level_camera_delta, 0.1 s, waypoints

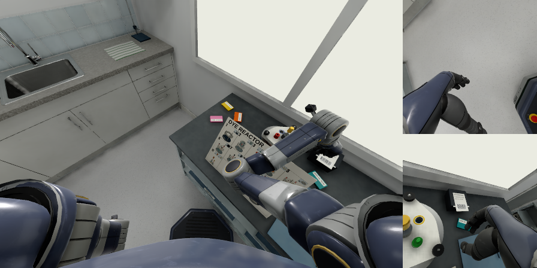R 478 526 279, -3 100 1, 100 3 5, 25, tips 15 27 125, 23 66 125, 6 67 126, -10 40 66, -22 39 59. L -466 976 -58, 43 81 -40, 71 -57 -41, 96, tips 15 12 123, 21 -106 124, 4 -106 125, -13 -107 122, -28 -104 102. Base. Camera 1570, 0 82 57, 100 0 0

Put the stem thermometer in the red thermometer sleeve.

R540492432500516499499t499500500i500500500m500500500r500500500l500500500 L500500500500500500500 B500500500
